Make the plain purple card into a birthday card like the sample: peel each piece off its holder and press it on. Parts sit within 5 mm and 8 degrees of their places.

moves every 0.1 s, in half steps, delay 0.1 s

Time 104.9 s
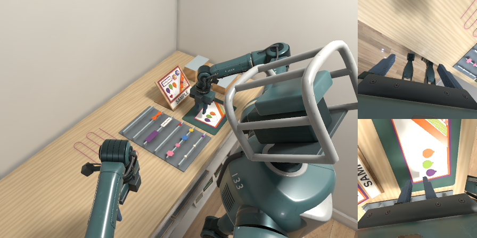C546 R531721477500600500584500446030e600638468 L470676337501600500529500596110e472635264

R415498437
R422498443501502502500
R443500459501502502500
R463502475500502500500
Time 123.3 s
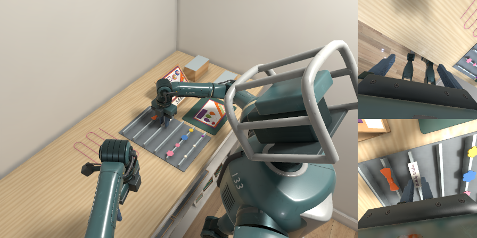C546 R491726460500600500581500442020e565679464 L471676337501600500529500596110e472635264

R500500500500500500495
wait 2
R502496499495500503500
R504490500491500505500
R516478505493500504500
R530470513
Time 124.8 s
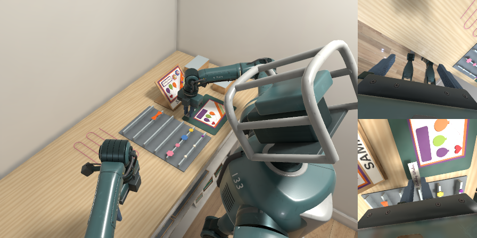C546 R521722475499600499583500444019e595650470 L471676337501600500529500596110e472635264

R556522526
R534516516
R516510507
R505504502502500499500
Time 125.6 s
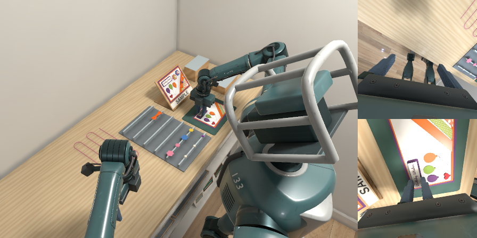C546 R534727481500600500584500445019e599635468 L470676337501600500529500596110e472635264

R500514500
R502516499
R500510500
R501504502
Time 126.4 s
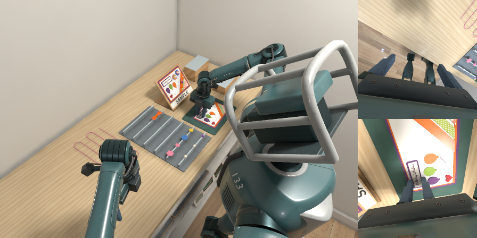C546 R534729481500600500584500445022e598637468 L471676337501600500529500596110e472635264

R497490504
R485492510
R476498518
R481510515
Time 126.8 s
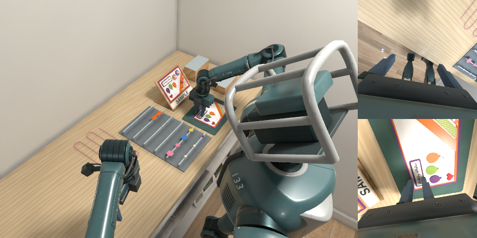C546 R532728482500600500584500445022e598638468 L471676337501600500529500596110e472635264

R492518507
R500516500
R502508499
R502500499
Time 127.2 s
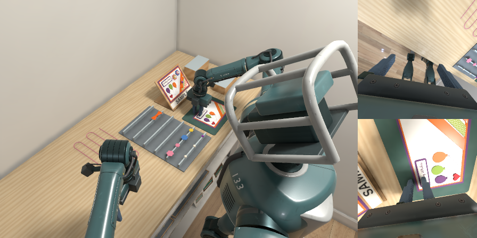C546 R531729484500600500583500445023e597643469 L471676337501600500529500596110e472635264

R504492503
R520490523
R535494542
R528508535
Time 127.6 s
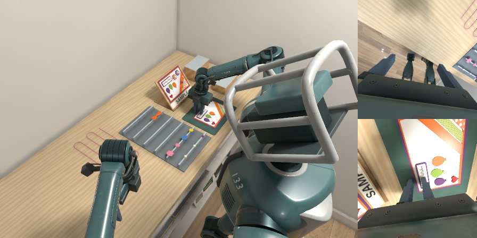C546 R533728487500600500584500445022e598640469 L470676337501600500529500596110e472635264

R510518513
R500516500
hold
hold
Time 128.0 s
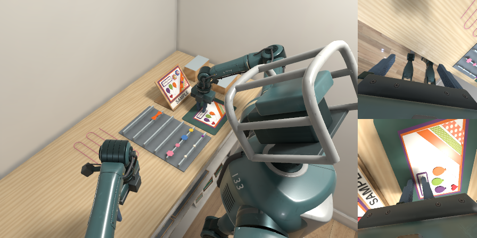C546 R536729490500600500584500445023e598639469 L471676337501600500529500596110e472635264

R500490500
R497468495500500500517
R483456470
R468460438
R455474415
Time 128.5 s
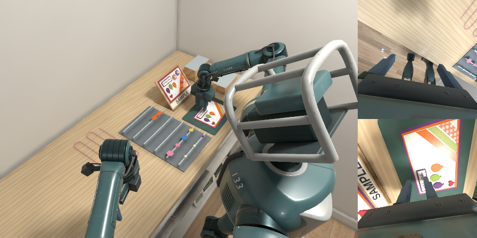C546 R534724487500600500584500445037e599635468 L471676337501600500529500596110e472635264

R449488407498502501500
R448494403
R447496401
R446498402e456616504
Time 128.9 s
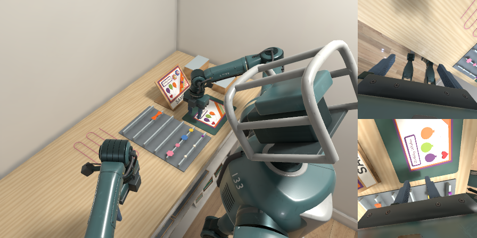C546 R525720468500600500583500444040e597644469 L470676337501600500529500596110e472635264

R447500404
R446500402502500499500
R447500401
R447500401500502500500
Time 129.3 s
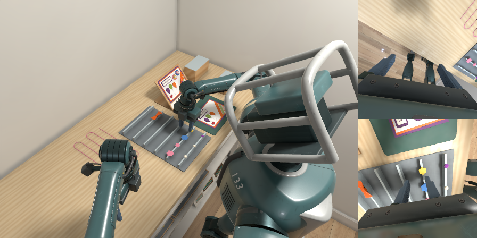C546 R514720448500600500582500443040e586668469 L471676337501600500529500596110e472635264

R448502403e409560473
R451502408e410530479
R456500417e416504485
R468500438e437494489
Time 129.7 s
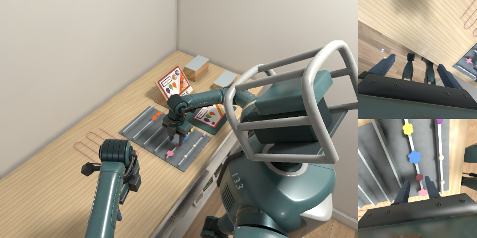C546 R503721427500600500582500442040e567681463 L470676337501600500529500596110e472635264

R480500461500502500500e460498490
R490502483
hold
hold
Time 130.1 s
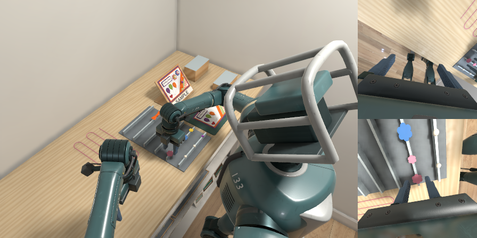C546 R498721417500600500581500442040e557681461 L470676337501600500529500596110e472635264

R502500499
hold
R500500500
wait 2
R498512501
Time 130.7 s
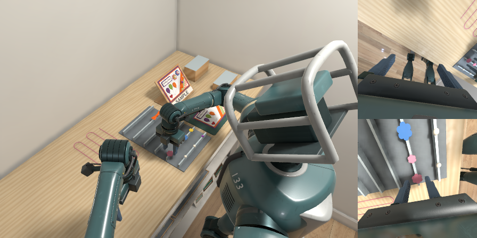C546 R498721417500600500581500442040e557681461 L470676337501600500529500596110e472635264

R497524499
R499526498
R500516500
R500508500
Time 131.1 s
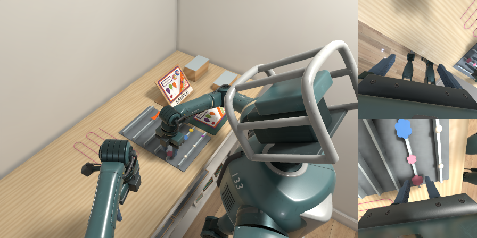C546 R498724417500600500581500442040e557682461 L470676337501600500529500596110e472635264

hold
hold
R500500500500500500484
hold
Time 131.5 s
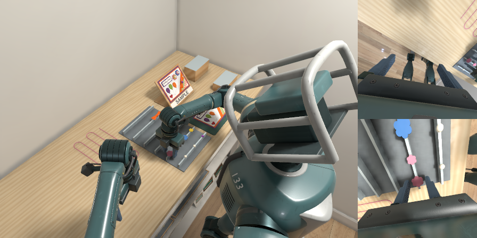C546 R498725417500600500581500442040e558682460 L470676337501600500529500596110e472635264

hold
hold
hold
hold
hold
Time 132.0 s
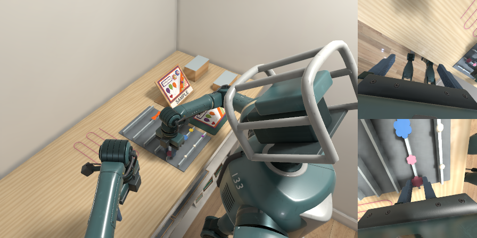C546 R498725417500600500581500442028e558682460 L470676337501600500529500596110e472635264

hold
R502496499496500505500
R503490501490500508500
R513478516
R525472537
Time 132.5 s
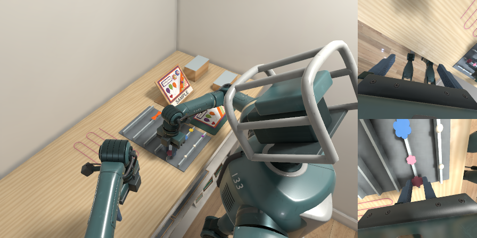C546 R498724418497600496581500442028e560682462 L471676337501600500529500596110e472635264

R541480562
R554494585501498497500
R560500595
R561500597
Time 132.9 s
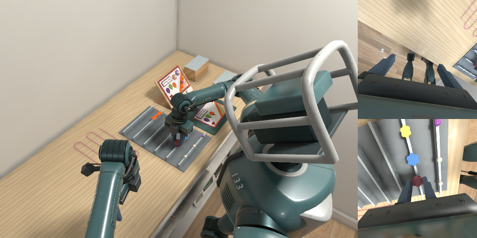C546 R507721432497600496582500443028e573673467 L471676337501600500529500596110e472635264

R562500596502500499500
R562502596
R561504597502498499500
R561504597
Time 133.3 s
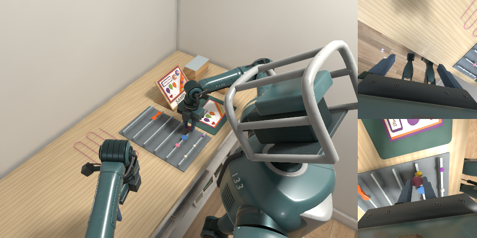C546 R520721453498600497582500443028e592655470 L471676337501600500529500596110e472635264

R562506598502500499500
R561508597502500499500
R561510597503498498500
R561512597
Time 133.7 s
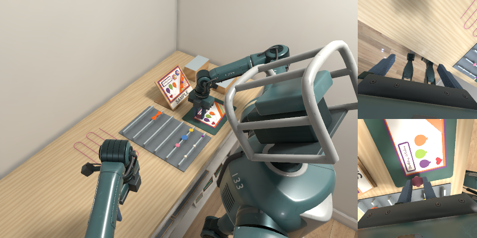C546 R533722474499600498583500444028e601638468 L471676337501600500529500596110e472635264

R560516592
R554518585502500499500
R538518561
R523518537
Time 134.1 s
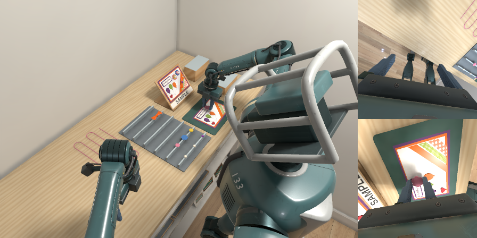C546 R544725492500600500584500445028e604632466 L471676337501600500529500596110e472635264

R509512516
hold
hold
hold
hold
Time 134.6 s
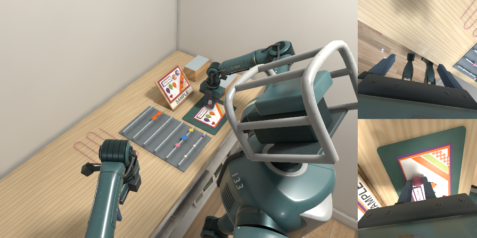C546 R546727495500600500584500445028e604633466 L470676337501600500529500596110e472635264

R500506500
R502514499500498500500
R502516499
R500510500
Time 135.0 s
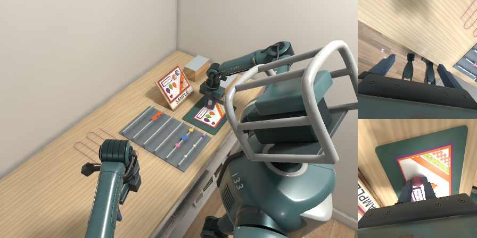C546 R547729495500600500584500446028e603634466 L470676337501600500529500596110e472635264

R498504501
R500502500500500500510
R500500500500500500504
hold
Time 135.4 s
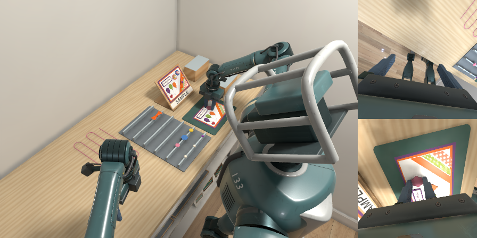C546 R547730495500600500584500446032e603634466 L470676337501600500529500596110e472635264

R500492500
R497486502
R483488511
R470498521
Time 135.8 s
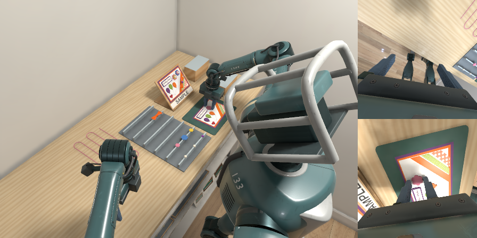C546 R546728496500600500584500446032e603634466 L471676337501600500529500596110e472635264

R476512515
R491520505
R500514500
hold
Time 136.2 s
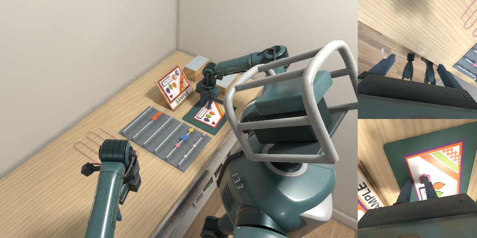C546 R542729498500600500584500446032e601639468 L471676337501600500529500596110e472635264

hold
R500488500
R500468496
R487456473
R476462445500502500500e509488495
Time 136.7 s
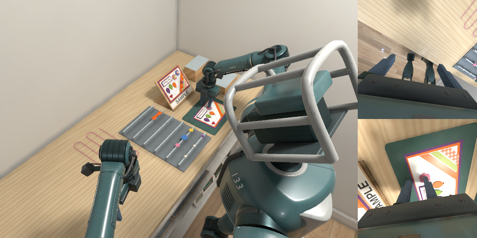C546 R542727498500600500584500446032e602637467 L470676337501600500529500596110e472635264

R466476423e503498498
R461488414500502500500e497506502
R460494408e490518506
R457494407500502500500
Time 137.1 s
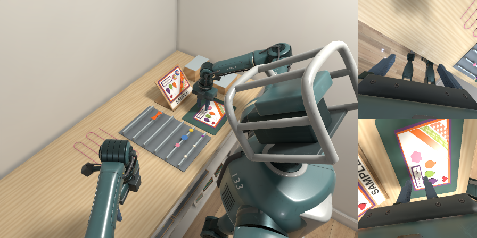C546 R536721483500600500583500445032e603636467 L471676337501600500529500596110e472635264

R459496406
R461498409500502500500
R463500417
R465502425498502501500
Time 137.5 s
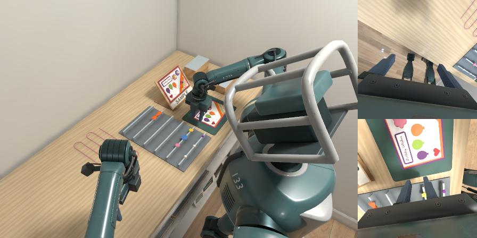C546 R527720464500600501582500443032e599643469 L470676337501600500529500596110e472635264

R474502446
R485502465
R493500483
hold
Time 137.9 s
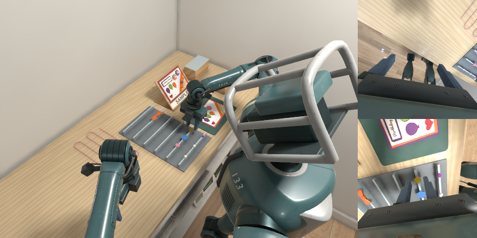C546 R522721452499600500582501442032e594652470 L470676337501600500529500596110e472635264

R500500500
hold
hold
R499512503
R497522504499500498500
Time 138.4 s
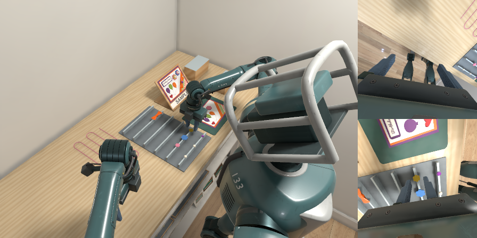C546 R522721451499600500582500442032e593652470 L471676337501600500529500596110e472635264

R498524501
R500516500
R500508500
hold
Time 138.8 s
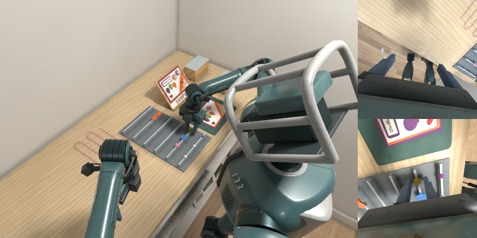C546 R521725451500600499582499443032e592654470 L470676337501600500529500596110e472635264

hold
R500500500500500500483
hold
hold
hold
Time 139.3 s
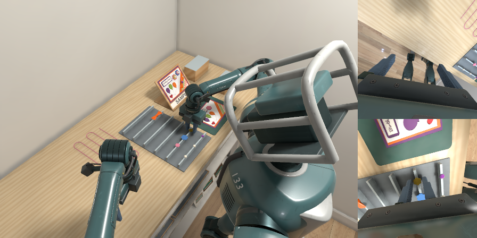C546 R521725451500600499582499442022e592655470 L470676337501600500529500596110e472635264

hold
hold
R500500500500500500496
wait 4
R502496499496500505500
R503490501492500507500
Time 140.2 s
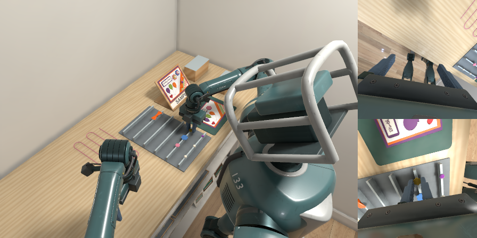C546 R521725451500600499582500443019e592655470 L470676337501600500529500596110e472635264

R510478513496492505500
R518472529498480501500
R534480557500472500500
R546496582502468499500
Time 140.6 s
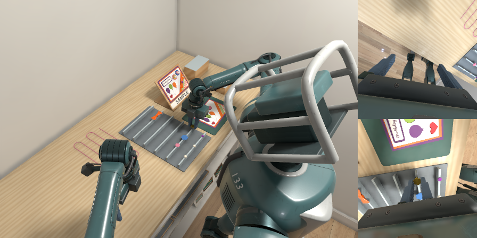C546 R524720455497600496587500451019e596648470 L470676337501600500529500596110e472635264

R553506592504466500500
R554510593504466500500
R554510593504466500500
R554512593503466498500
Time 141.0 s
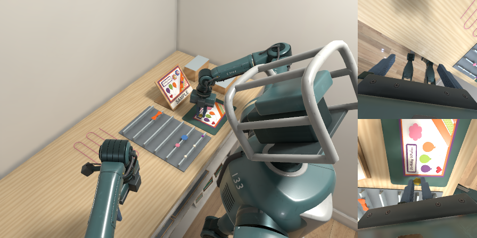C546 R535722475499600498596500473019e602635467 L471676337501600500529500596110e472635264

R550514589503468498500
R544518579503474501500
R534518557503484501500
R521516534
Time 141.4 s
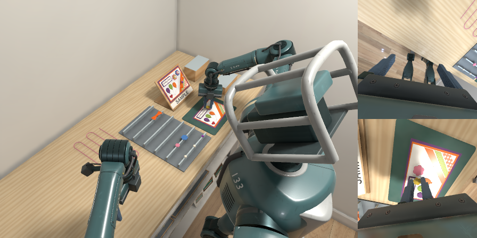C546 R545725492500600500600500493019e604632466 L470676337501600500529500596110e472635264

R508510514
hold
hold
hold
hold
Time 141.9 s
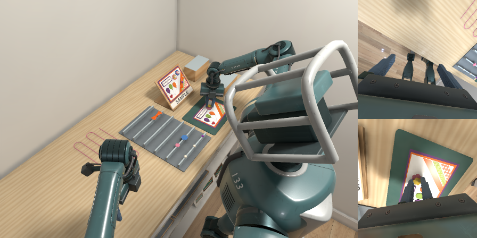C546 R547726495500600500600500495019e604633466 L470676337501600500529500596110e472635264

R498508501
R498514501500498500500
R498514501
R498510501
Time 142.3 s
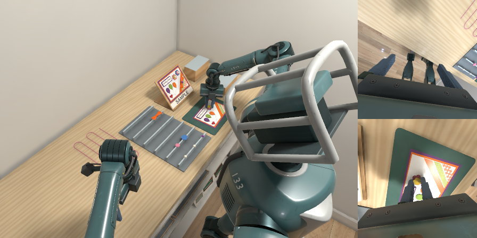C546 R546728495500600500600500496019e603634466 L470676337501600500529500596110e472635264

hold
R500502500500500500510
R500500500500500500503
hold
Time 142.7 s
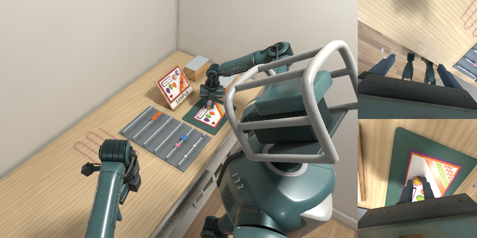C546 R546729495500600500600500496028e603634466 L470676337501600500529500596110e472635264

R500494500
R498488501
R485488502
R473496501
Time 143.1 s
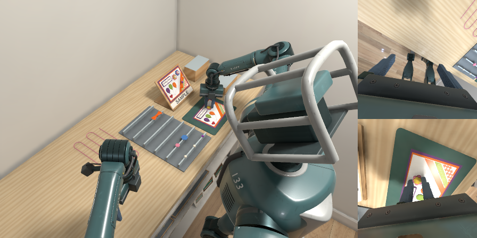C546 R546728496500600500600500496022e603634466 L471676337501600500529500596110e472635264

R478510501
R492518502
R500514500
hold
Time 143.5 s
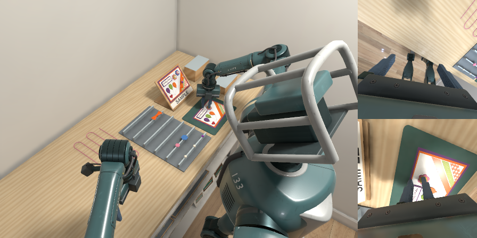C546 R542729496500600500600500495022e602637467 L471676337501600500529500596110e472635264

R500510500
hold
R500506500
R500488500
R499468494
R490456466500508500500
